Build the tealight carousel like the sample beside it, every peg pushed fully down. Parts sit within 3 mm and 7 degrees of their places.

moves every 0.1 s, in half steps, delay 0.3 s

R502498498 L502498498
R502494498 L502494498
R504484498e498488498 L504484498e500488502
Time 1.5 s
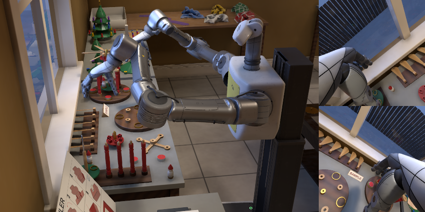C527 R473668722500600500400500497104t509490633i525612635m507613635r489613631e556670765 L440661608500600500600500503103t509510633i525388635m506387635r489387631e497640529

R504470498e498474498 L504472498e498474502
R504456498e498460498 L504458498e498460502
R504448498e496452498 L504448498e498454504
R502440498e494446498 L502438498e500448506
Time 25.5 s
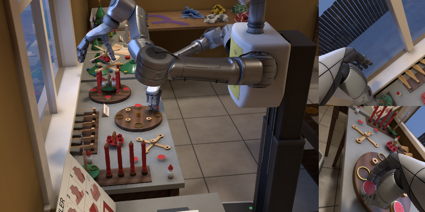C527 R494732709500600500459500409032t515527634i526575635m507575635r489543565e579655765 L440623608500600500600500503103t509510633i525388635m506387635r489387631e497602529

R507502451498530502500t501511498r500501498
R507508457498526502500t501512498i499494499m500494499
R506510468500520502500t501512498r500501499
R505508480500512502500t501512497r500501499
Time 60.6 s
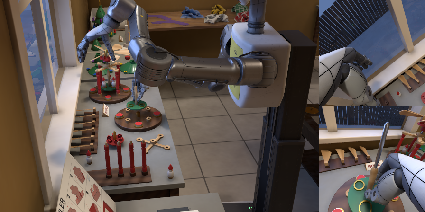C527 R470712694477591466418501558003t516536634i517561636m507549568r489546560e578703728 L440623608500600500600500503103t509510633i525388635m506387635r489387631e497602529

R502498498500502500500t501512497
Rt501513496
Rt501513496
R502498498500498500500t501513496
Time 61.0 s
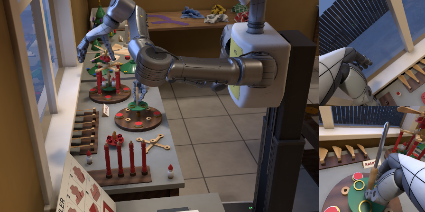C527 R471714696477591466419501558003t516536634i517561636m507549568r489546560e580703729 L440623608500600500600500503103t509510633i525388635m506387635r489387631e497602529

R502500498500496500500t501512496
R502504498t501512496
R504506498t501512496
R504506498t501512497
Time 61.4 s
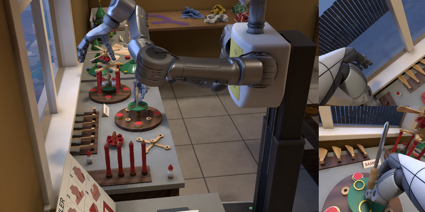C527 R471714696477591466419501559003t516536634i517561636m507549568r489546560e580704728 L440623608500600500600500503103t509510633i525388635m506387635r489387631e497602529

R502504498t501512497
Rt501512497
Rt501512496
Rt501512496
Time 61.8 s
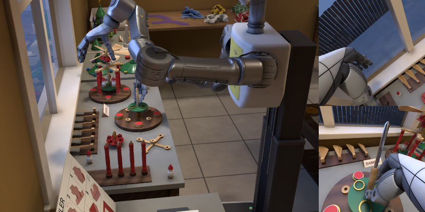C527 R471716696477591466418501558003t516536634i517561636m507549568r489546560e580704728 L440623608500600500600500503103t509510633i525388635m506387635r489387631e497602529

Rt500512496
Rt500512497
R502498498t500512497
R502494498t500512497
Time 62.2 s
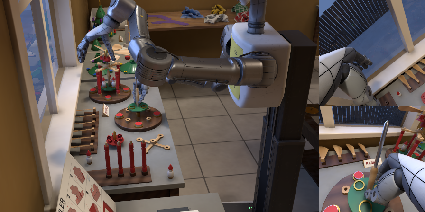C527 R471716696477591466418501558003t516536634i517561636m507549568r489546560e580704728 L440623608500600500600500503103t509510633i525388635m506387635r489387631e497602529

R502492498t500512497
Rt500512496
Rt500513496
Rt500513496
Rt500512496
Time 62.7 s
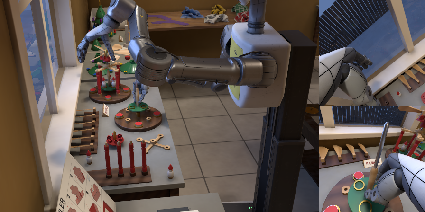C527 R471715696477591466418501558003t516536635i517561636m507549568r489546560e580704728 L440623608500600500600500503103t509510633i525388635m506387635r489387631e497602529

Rt500512496
Rt500512496
R502496500t500512497
Rt500512497
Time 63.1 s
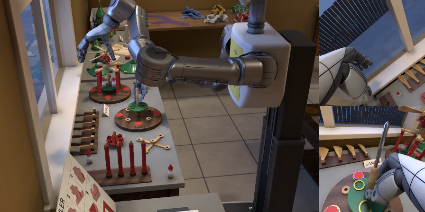C527 R471715696477591466418501558003t516536634i517561636m507549568r489546560e580704728 L440623608500600500600500503103t509510633i525388635m506387635r489387631e497602529

R504496498502500502500t500512497
R504498498502500504500t500513496
R502502498t500513496
R502506498t500512496e500496504
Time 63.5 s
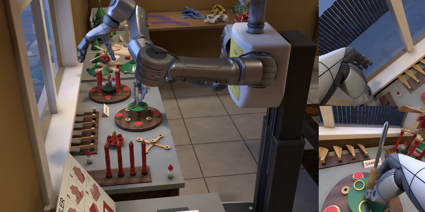C527 R471715696477591466418501558003t516536635i517561636m507549568r489546560e580703729 L440623608500600500600500503103t509510633i525388635m506387635r489387631e497602529

R502504498t500512496e498496504
Rt500512496
R502498498t500512496
Rt500512497
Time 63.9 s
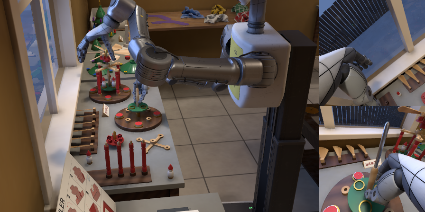C527 R471716696476591467418499558003t516536634i517561636m507549568r489546560e581704729 L440623608500600500600500503103t509510633i525388635m506387635r489387631e497602529

Rt500512497
Rt500512497
Rt500513496
Rt500513496
Rt500512496
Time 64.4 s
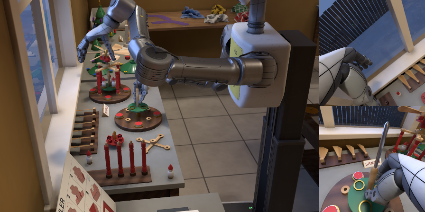C527 R471716696476591467418499558003t516536634i517561636m507549568r489546560e581703729 L440623608500600500600500503103t509510633i525388635m506387635r489387631e497602529

R502498496t500512496
Rt500512496
Rt500512497
R502496498t500512497
Rt500512497
R502500498t500513496
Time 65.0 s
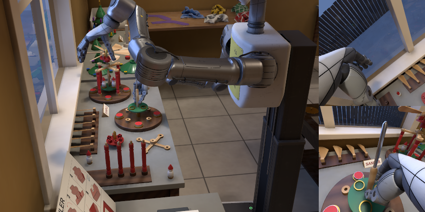C527 R471716696476591467418499558003t516536634i517561636m507549568r489546560e581703729 L440623608500600500600500503103t509510633i525388635m506387635r489387631e497602529

R502510498t500513496
R502516498t500512496
R502518500498500500500t500512496
R502518500t500512496
R504516500t500512496
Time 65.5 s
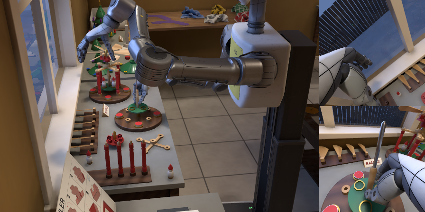C527 R471718696476591467418499558003t516536634i517561636m507549568r489546560e582704728 L440623608500600500600500503103t509510633i525388635m506387635r489387631e497602529

R504510498t500512497
R502506498t500512497
Rt500512497
Rt500512496
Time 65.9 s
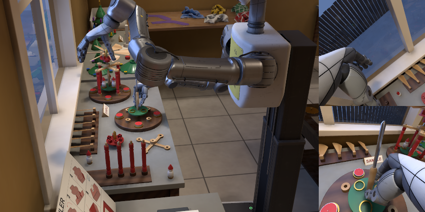C527 R471722696476591466418500558003t516536634i517561636m507549568r489546560e583705727 L440623608500600500600500503103t509510633i525388635m506387635r489387631e497602529

Rt500512496
Rt500512496
Rt500512496
Rt500506498i501494498
R502496500t500500501i500499500
Rt500499500i500501500
hold
R504494500t500500499i500501499
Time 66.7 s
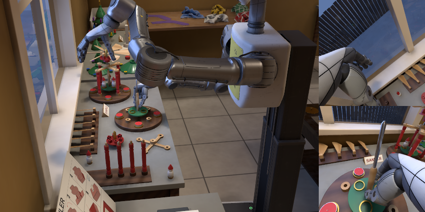C527 R471722696476591466418500558003t516535634i517561636m507549568r489546560e584705727 L440623608500600500600500503103t509510633i525388635m506387635r489387631e497602529

R504490500t500499500i500501500
R506484504t499496500i499506500m500500501r500500501
R509476507t499493500i499511500m500501504r500498505
R511464511t499493500m500498507r500497507
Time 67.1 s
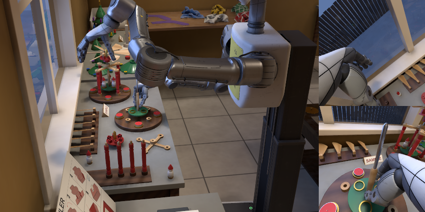C527 R471722696476591466418500558006t516534634i517563636m507549568r489546560e584705727 L440623608500600500600500503103t509510633i525388635m506387635r489387631e497602529

R513452515t499497500m500498508r500497507
R515448517r500499506
R513456513t500501500r500500504
R509470509m500500502
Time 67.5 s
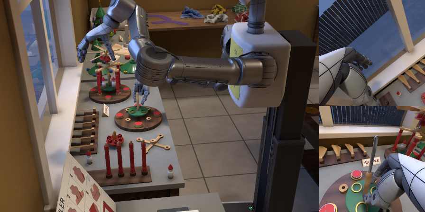C527 R472716698476591466418500558017t515527634i516573636m507548573r489544566e584703729 L440623608500600500600500503103t509510633i525388635m506387635r489387631e497602529

R504484504m500500502
Rm500500502r500500501
Rm500500502
hold
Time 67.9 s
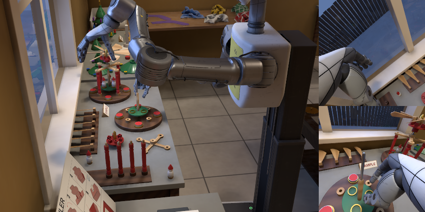C527 R474709701476591466418500558017t515527634i516574636m507547578r489543571e583701733 L440623608500600500600500503103t509510633i525388635m506387635r489387631e497602529

Rt500499500i500501500m500500502
Rt498491502i501511502m499501511
Rt496478502i503524502m498515537
Rt495469499i506531499m497545550
Rt496472497i504524498m499560540
Ri506514498m502544517
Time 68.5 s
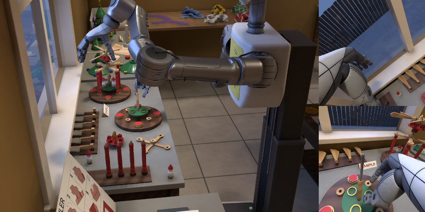C527 R474709701476591466418500558021t514525635i517578636m507547583r489543571e583700733 L440623608500600500600500503103t509510633i525388635m506387635r489387631e497602529

Ri504506499m503525502
hold
Rm500506500
R502484496500498500500t501506501i500497500m500494500e489490511
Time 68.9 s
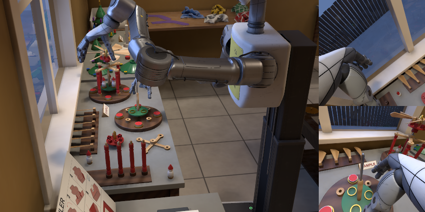C527 R474709701476591466418500558098t509492633i523611635m505603636r489543571e583700733 L440623608500600500600500503103t509510633i525388635m506387635r489387631e497602529

R500462494502494500500t502510501i500493500m500489500
R489436487506486498500t502512501i500491500m500489500
R476416476510478493500t502511500i500491500m500490500
R457410459513472491500t502510500i500491500m500490500
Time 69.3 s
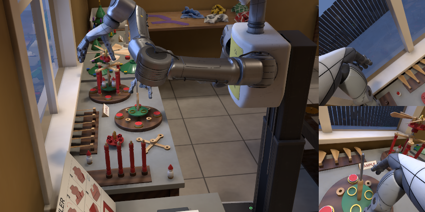C527 R474708701476591466418500557103t509491633i525611635m507611635r489543571e583700734 L440623608500600500600500503103t509510633i525388635m506387635r489387631e497602529

R442420442516468493500t502510500i500490500m500489500
R431438431516466493500t502511500i501489500m500490500
R425454423514468495500t502510500i500489500m500490500
R422470419514468497500t502510500i500489500m500489500
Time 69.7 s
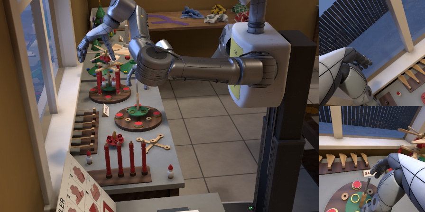C527 R470693696484594469411500545075t511506634i525599635m507596635r489543571e567691740 L440623608500600500600500503103t509510633i525388635m506387635r489387631e497602529

R422484415514468497500t501509500i500490500m500495500
R424494413516468499500t500502500i500495500m500495500
R426504409516468499500t500502500i500495500m500497500
R429512407516468501500i500499500m500498500
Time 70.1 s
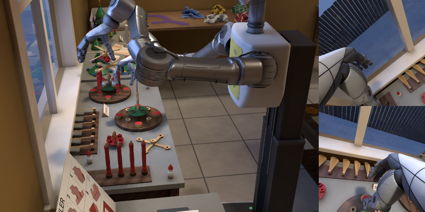C527 R455684682495597477403500524048t513519634i525585635m507582635r489543571e541682736 L440623608500600500600500503103t509510633i525388635m506387635r489387631e497601529

R433518406516466503500t500506499i500497499m500497499r500500498
R439524406516464505500t500501500i500499500m500499500r500501500
R445528408516464505500t500502500i500498500m500498500r500501500
R454532409516466505500t500506499i500496500m500496499r500500498
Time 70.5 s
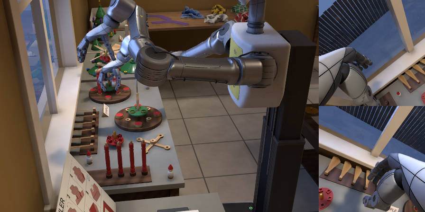C527 R439684665501599488400501501038t514523634i525578635m507577635r489543571e523675725 L440623608500600500600500503103t509510633i525388635m506387635r489387631e497601529

R462536410515466507500t500499500i500500501m500501500r500499500
R470538414515464507500i500502500
R476540415515464509500i500502500r500500502
R482542417515464509500
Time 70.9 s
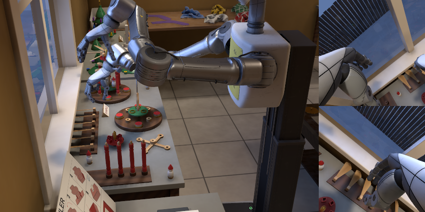C527 R428690647501600501403501476032t515527634i525575635m507575635r489544570e511671711 L440623607500600500600500503103t509510633i525388635m506387635r489387631e497601529

R488544417515464511500
R494546418515464511500e484498449
R498546420513464513500
R503548424511464513500
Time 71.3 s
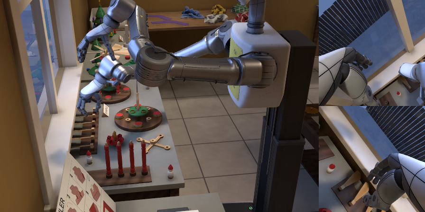C527 R422698630495599511412501453036t514525634i525576635m507577635r489543571e505669699 L440623607500600500600500503103t509510633i525388635m506387635r489387631e497601529

R507550423511464513500
R511556425511466513500
R511560429509468513500
R512560443507474512500
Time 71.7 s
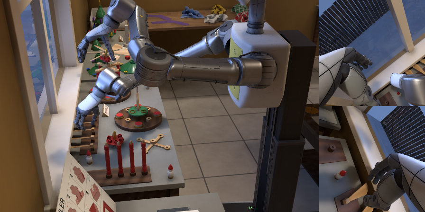C527 R420707614483597519426500433036t514525634i525576635m507577635r489543572e502669690 L440623607500600500600500503103t509510633i525388635m506387635r489387631e497601529

R509556463503482508500
R507542481500490504500
hold
R504504500
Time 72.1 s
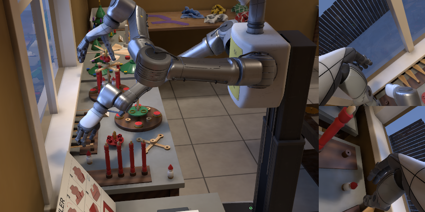C527 R421718601471593521442501418036t514525634i525576635m507577635r489544572e503672681 L440623607500600500600500503103t509510633i525388635m506387635r489387631e497601529

hold
R502498500
R502508500
R502528502
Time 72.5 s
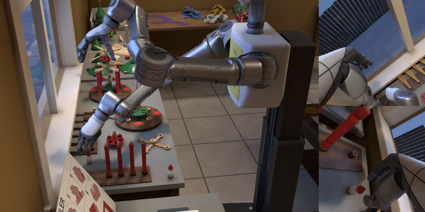C527 R421724598469593520446500416036t514525634i525576635m507577635r489544572e504674679 L440623607500600500600500503103t509510633i525388635m506387635r489387631e497601529

R504546504
R504554502
R504550502
R502538500
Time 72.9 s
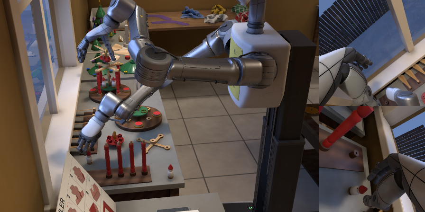C527 R421726598469593520446500416036t514525634i525576635m507577635r489544572e505675678 L440623607500600500600500503103t509510633i525388635m506387635r489387631e497601529

R502522500
hold
hold
hold
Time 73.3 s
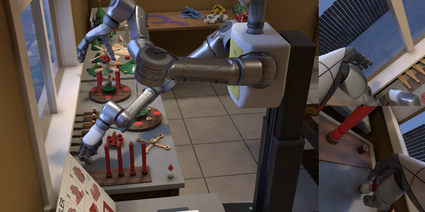C527 R421736598469593520446500416036t514525634i525576635m507577635r489544572e507679675 L440623607500600500600500503103t509510633i525388635m506387635r489387631e497601529

R502498502
hold
R502500504
hold
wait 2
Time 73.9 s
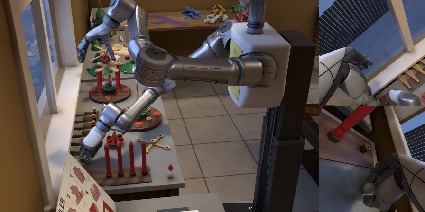C527 R421738599469593520446500416036t514525634i525576635m507577635r489544572e508679675 L440623607500600500600500503103t509510633i525388635m506387635r489387631e497601529

R502496500
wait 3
Rt501503500i500497500m500497500
Rt501505500i500495500m500495500
hold
Rt501504500i500495500m500495500
Ri500495500m500495500
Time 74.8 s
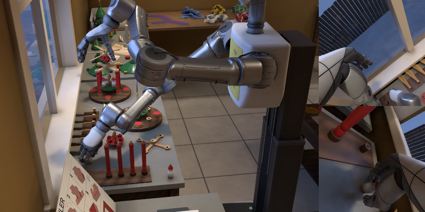C527 R421738599469593520446500416035t514525634i525576635m507576635r489544572e508679675 L440623607500600500600500503103t509510633i525388635m506387635r489387631e497601529

Rt500503500i500495500m500495500
Rt500503500i500495500m500495500
Rt500499500i500499500m500495500
Rm500495500
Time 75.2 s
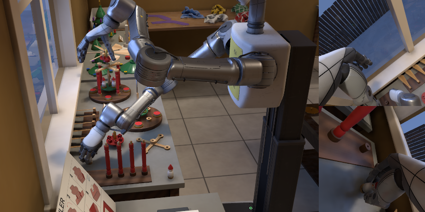C527 R421738599469593520446500416023t515530634i525569635m507570635r489544572e508679675 L440623607500600500600500503103t509510633i525388635m506387635r489387631e497601529

Rt500504499i500497499m500499499r500500499
Rt501511498i499495499m500499499r500500497
Rt501508499i500497499m500500499
R502492502r500500497
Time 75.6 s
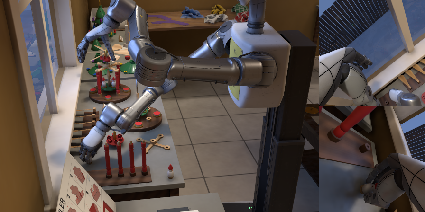C527 R421738599469593520446500416020t515529634i526567636m507565636r489544572e508679675 L440623607500600500600500503103t509510633i525388635m506387635r489387631e497601529

R502480502t501507499i499496499m500497499r500500497
R505464512t501508498i499495499r500500497
R508448526500502500500t501509498i499494498m500495498r500500497e487478537
R513442549t501509498r500501497e490478559
